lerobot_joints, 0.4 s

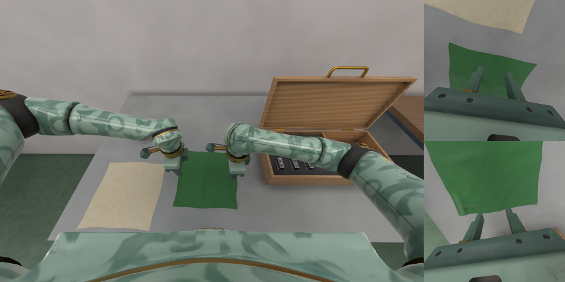R joints 58 27 -79 115 98 -119 32, 348 -78 83, 0 0 -100, 100 1 0, 49. L joints 87 34 -112 116 -132 82 -27, 364 126 82, 0 -1 -100, 100 -1 0, 47. Torso joints 386. Base. Head 0 54. Camera 123 0 592, 58 0 -81, 0 -100 0
{"right_j1.pos": 57.9, "right_j2.pos": 27.3, "right_j3.pos": -79.4, "right_j4.pos": 114.8, "right_j5.pos": 97.5, "right_j6.pos": -119.0, "right_j7.pos": 32.4, "right_grip.pos": 45, "left_j1.pos": 87.1, "left_j2.pos": 33.8, "left_j3.pos": -111.8, "left_j4.pos": 116.0, "left_j5.pos": -131.7, "left_j6.pos": 82.0, "left_j7.pos": -27.3, "left_grip.pos": 43, "t1.pos": 385.8, "forward.pos": 0.0, "left.pos": 0.0, "turn_left.pos": 0.0, "pan.pos": 0.1, "tilt.pos": 54.4}

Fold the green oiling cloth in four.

{"right_j1.pos": 55.5, "right_j2.pos": 27.3, "right_j3.pos": -79.4, "right_j4.pos": 113.2, "right_j5.pos": 94.1, "right_j6.pos": -117.2, "right_j7.pos": 29.8, "right_grip.pos": 45, "left_j1.pos": 85.0, "left_j2.pos": 33.3, "left_j3.pos": -112.5, "left_j4.pos": 114.3, "left_j5.pos": -133.1, "left_j6.pos": 80.5, "left_j7.pos": -26.8, "left_grip.pos": 43, "t1.pos": 385.7, "forward.pos": 0.0, "left.pos": 0.0, "turn_left.pos": 0.0, "pan.pos": 0.0, "tilt.pos": 54.4}
